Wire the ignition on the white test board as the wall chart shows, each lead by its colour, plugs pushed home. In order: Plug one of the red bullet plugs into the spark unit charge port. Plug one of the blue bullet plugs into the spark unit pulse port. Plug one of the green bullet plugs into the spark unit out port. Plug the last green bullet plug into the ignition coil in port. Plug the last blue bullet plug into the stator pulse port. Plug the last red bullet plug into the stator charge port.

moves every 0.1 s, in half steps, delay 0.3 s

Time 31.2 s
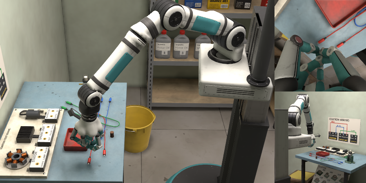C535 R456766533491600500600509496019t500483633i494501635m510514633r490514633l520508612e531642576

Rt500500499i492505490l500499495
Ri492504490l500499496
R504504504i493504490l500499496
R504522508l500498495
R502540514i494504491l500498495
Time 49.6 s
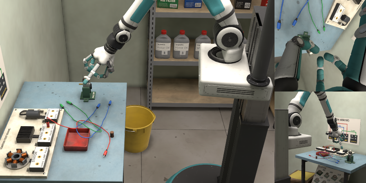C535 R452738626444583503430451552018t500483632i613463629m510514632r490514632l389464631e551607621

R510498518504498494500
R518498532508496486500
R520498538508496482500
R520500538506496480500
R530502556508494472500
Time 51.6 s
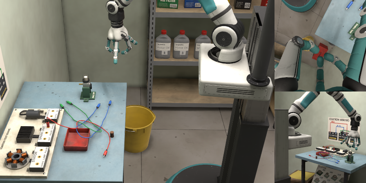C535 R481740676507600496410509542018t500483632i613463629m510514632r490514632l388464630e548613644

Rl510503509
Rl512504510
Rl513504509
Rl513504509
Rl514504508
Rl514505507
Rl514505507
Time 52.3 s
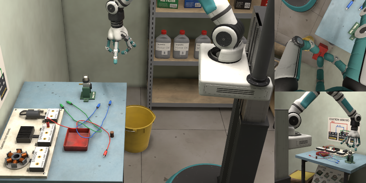C535 R481740676507600496410508542018t500483632i613463629m510514632r490514632l402468641e548613644

Rl515505506
Rl515505505
Rl515505504
Rl515505503 B500501500
Rl515505502 B504508504
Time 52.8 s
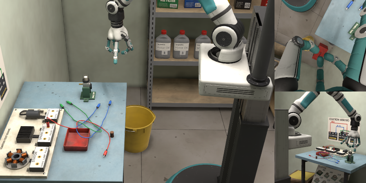C535 R481740676507600496410508542018t500483632i613463629m510514632r490514632l422475651e548613644

Rl515505502 B510521511
Rl515505501 B515534518
Rl515505500 B519544523
Rl515505499 B521549526
Rl515505498 B521549525
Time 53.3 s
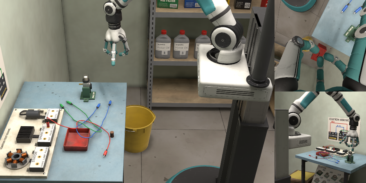C535 R475740665507600496408509539018t500483632i613463629m510514632r490514632l446483656e542613634

Rl515505498 B519543522
R506498504l515505497 B515532518
Rl515505496 B509519511
Rl514505495
Rl514504495
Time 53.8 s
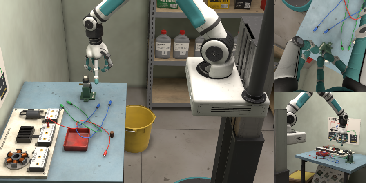C535 R458740630508600497405509532018t500483632i613463629m510514632r490514632l467489654e530613608

Rl514504494
Rl513504493
Rl513504493
Rl512504492
Rl512504491
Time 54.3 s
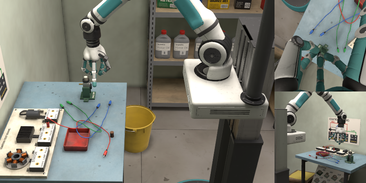C535 R457740627508600497405508530018t500484633i613463629m510514632r490514632l490496646e528612602

Rl511504491
Rl511504490
Rl510504490
Ri499500500l510504489
Ri488504510l509504489
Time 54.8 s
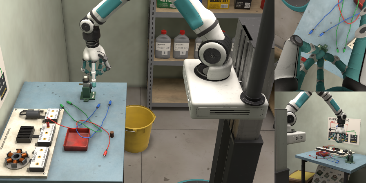C535 R457740626508600497405508530018t500483632i613463629m510514633r490514632l506502634e528612602

Ri488504510l507503490
Ri487504509l505502492
Ri487504508l503501494
Ri486504508l502501494
Ri486505507l501501495
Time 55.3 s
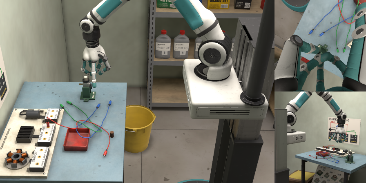C535 R457740626508600497405508530018t500483632i601467638m510514633r490514632l519506619e528612602

Ri486505506l501500495
Ri486505505l501500495
Ri485505505l501500495
Ri485505504l500500495
Ri485505503l500500495
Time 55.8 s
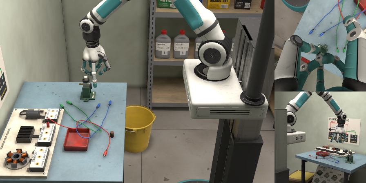C535 R457740626508600497405508530018t500483632i583473647m510514633r490514632l521507612e528612602

Ri485505502l500500495
Ri485505501l500500495
Ri485505501l500500495
R502500498i485505500l500500495
Ri485505499l500500495
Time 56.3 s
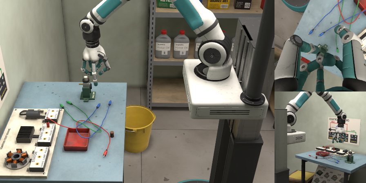C535 R457740626508600497405508530018t500483632i561480653m510514633r490514632l521507604e528612602

Ri485505498l499500495
Ri485505497l499500496
Ri486505497l499500496
R504500500i486504496
R504522502i486504495
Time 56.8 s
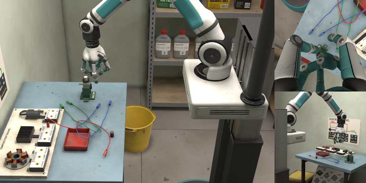C535 R457740626508600497405508530018t500483632i537488651m510514633r490514632l520507595e528612602

R502548504500500498500i486504495
R500578504i487504494
R500596504500500502500i487504493
R504592504i488504493
R504570504i488504492
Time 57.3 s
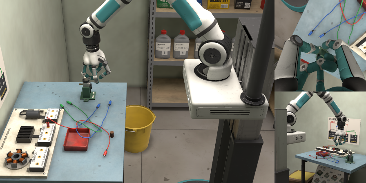C535 R457750627509600497405510530018t500483632i516495645m510514633r490514632l520507593e523618604

R502540502i489504491
Ri489504491
Ri490503490
Ri490503490
R502500500i491503490
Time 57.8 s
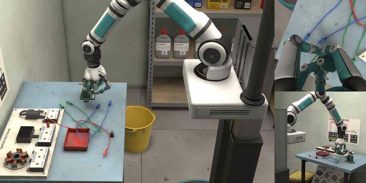C535 R457767627508600497405509530018t500483632i499500633m510514633r490514632l520507593e516626607

R500514496i492504489
R498532490i492504489
R498548488i493503489
R498556490i493502488
R500556492i493502488
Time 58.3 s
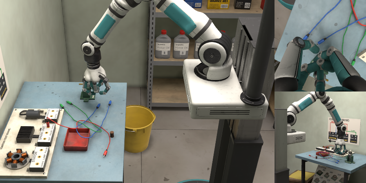C535 R457769627508600497405508530019t500483632i488504620m510514633r490514633l520507593e515627607

R500550494i493502488
R502538498i493502488
R502528500
R502518500
R504514500i494502488
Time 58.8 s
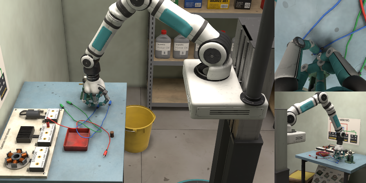C535 R456784624508600497405509530019t500483632i485505615m510514633r490514633l520507590e508638608

R502508500
R502504500
R502504500
Ri494502488
hold
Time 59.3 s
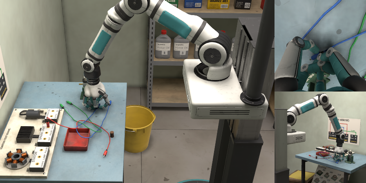C535 R456788624508600497405508530018t500483632i485505614m510513632r490513632l520508589e506640608

hold
Rt500503504m496495500r504495500
Rt500507506
Rt500510502r504495500
Rt500517490m496495500r504495500
Rt500517486m494492493r506491492
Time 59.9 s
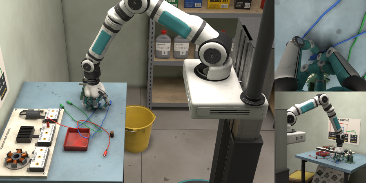C535 R456788624508600497405508530016t500484633i485505614m510512632r491512632l520508589e506640608

Rt500515487m494492491
Rt500514489m495494492
Rt500513490
hold
hold
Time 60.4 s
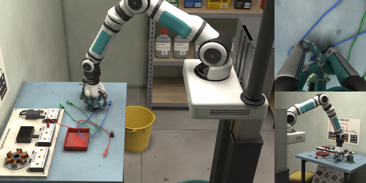C535 R456787624508600497405508531005t500491634i485505614m506508631r493511633l520508589e506640608

R502496500t500512491
R502488500
R502482500
R502478500
R504474500
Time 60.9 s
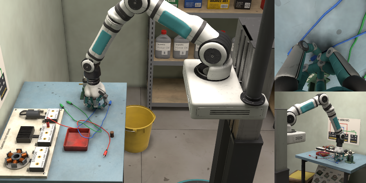C535 R456787624508600497405508530006t500492634i485505613m506509631r493512633l520508589e507639608

R502474500
R502482502
hold
hold
hold
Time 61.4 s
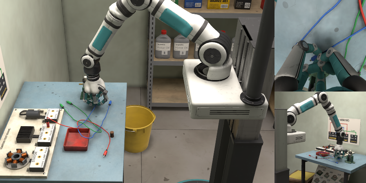C535 R456781624508600497405508530006t500493634i485505613m506509631r493513633l520508589e509635607

R502472500
R502440500
R504416498502512510500
R502406496500526522500
R498408492500538530500
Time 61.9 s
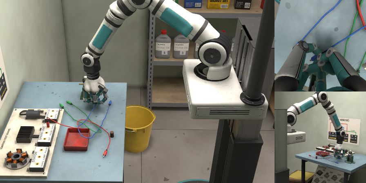C535 R456776624508600497405508530006t500492634i485505613m506509631r493513633l520508589e512631607

R494420488498544536500
R484434476498546538500
R476446468498546538500
R468460458496546538500
R464472452494544538500
